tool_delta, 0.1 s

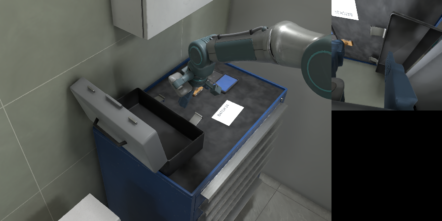R 63 726 816, -19 95 26, -71 5 -71, 90. Camera 911, 0 68 73, 100 0 0

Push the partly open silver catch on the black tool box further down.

R508465535491498503500
